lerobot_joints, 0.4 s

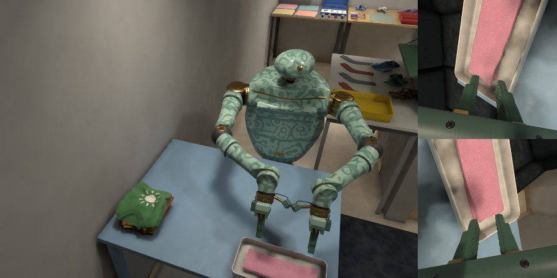R joints 94 8 -89 61 77 -81 0, 713 -45 109, 57 -2 -82, 82 -11 57, 26. L joints 99 21 -98 65 85 -65 -26, 734 138 108, 56 -7 -82, -82 9 -57, 26. Torso joints 257. Base. Camera 1434 -48 1072, -78 -20 -60, -24 97 -2
{"right_j1.pos": 94.4, "right_j2.pos": 7.8, "right_j3.pos": -88.8, "right_j4.pos": 61.3, "right_j5.pos": 77.1, "right_j6.pos": -81.4, "right_j7.pos": 0.0, "right_grip.pos": 23, "left_j1.pos": 99.3, "left_j2.pos": 21.3, "left_j3.pos": -98.0, "left_j4.pos": 64.9, "left_j5.pos": 85.3, "left_j6.pos": -64.7, "left_j7.pos": -26.1, "left_grip.pos": 24, "t1.pos": 257.4, "forward.pos": 0.0, "left.pos": 0.0, "turn_left.pos": 0.0}

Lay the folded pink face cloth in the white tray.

{"right_j1.pos": 95.5, "right_j2.pos": 8.3, "right_j3.pos": -88.1, "right_j4.pos": 62.7, "right_j5.pos": 78.8, "right_j6.pos": -83.5, "right_j7.pos": 0.9, "right_grip.pos": 23, "left_j1.pos": 100.9, "left_j2.pos": 21.8, "left_j3.pos": -98.1, "left_j4.pos": 66.2, "left_j5.pos": 87.3, "left_j6.pos": -66.6, "left_j7.pos": -25.6, "left_grip.pos": 24, "t1.pos": 257.4, "forward.pos": 0.0, "left.pos": 0.0, "turn_left.pos": 0.0}
